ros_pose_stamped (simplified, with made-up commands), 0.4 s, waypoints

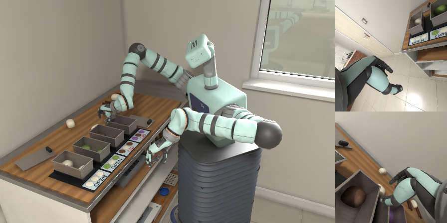R 549 -247 130, 16 -30 -94, 52 -78 34, 25, tips 12 13 104, 13 65 105, 5 36 62. L 461 271 184, 0 0 -100, -100 0 0, 26, tips 13 -13 105, 12 -65 105, 6 -37 62. Base. Camera 765 1055 849, -36 -81 -47, -91 41 -1
right_pose: {position: {x: 0.5493, y: -0.2474, z: 0.1301}, orientation: {x: 0.943, y: 0.283, z: 0.036, w: 0.168}}
right_gripper: {position: 0.0250}
right_thumb: {thumb_x: 0.0125, thumb_y: 0.0131, thumb_z: 0.1044}
right_index: {index_x: 0.0126, index_y: 0.0652, index_z: 0.1053}
right_middle: {middle_x: 0.0055, middle_y: 0.0363, middle_z: 0.0623}
left_pose: {position: {x: 0.4610, y: 0.2713, z: 0.1844}, orientation: {x: -0.706, y: 0.709, z: -0.001, w: 0.000}}
left_gripper: {position: 0.0256}
left_thumb: {thumb_x: 0.0126, thumb_y: -0.0127, thumb_z: 0.1045}
left_index: {index_x: 0.0122, index_y: -0.0651, index_z: 0.1051}
left_middle: {middle_x: 0.0055, middle_y: -0.0369, middle_z: 0.0620}
base: {forward: 0.0000, left: 0.0000, turn_left: 0.000}

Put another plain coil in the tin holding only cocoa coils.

right_pose: {position: {x: 0.4977, y: -0.3822, z: 0.1359}, orientation: {x: 0.983, y: 0.138, z: 0.006, w: 0.123}}
right_thumb: {thumb_x: 0.0126, thumb_y: 0.0136, thumb_z: 0.1042}
right_index: {index_x: 0.0127, index_y: 0.0649, index_z: 0.1053}
right_middle: {middle_x: 0.0055, middle_y: 0.0363, middle_z: 0.0624}
left_pose: {position: {x: 0.4608, y: 0.2706, z: 0.1847}, orientation: {x: -0.706, y: 0.709, z: -0.001, w: 0.001}}
left_gripper: {position: 0.0253}
left_thumb: {thumb_x: 0.0125, thumb_y: -0.0124, thumb_z: 0.1045}
left_index: {index_x: 0.0124, index_y: -0.0643, index_z: 0.1051}
left_middle: {middle_x: 0.0056, middle_y: -0.0369, middle_z: 0.0622}
